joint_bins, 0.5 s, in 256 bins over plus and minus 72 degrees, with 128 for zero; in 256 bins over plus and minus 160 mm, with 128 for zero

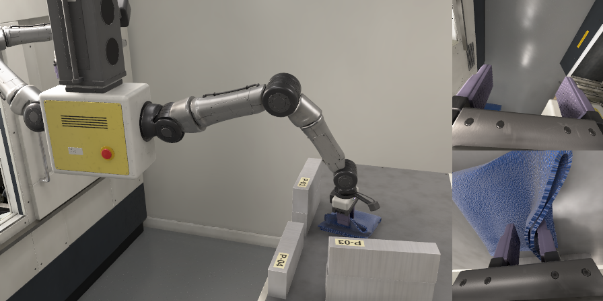R joints 18 113 -94 83 -5 26 23, 91 -793 1304, 19 -7 -98, -92 34 -20, 28. L joints -14 125 39 118 130 -90 45, 368 316 1688, 0 0 -100, 0 -100 0, 94. Torso joints 761. Camera -1297 -765 2082, 90 24 -37, 25 -97 -3

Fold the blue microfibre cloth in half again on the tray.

86 125 160 118 106 148 158 75 128 128 128 128 128 128 128 255 128
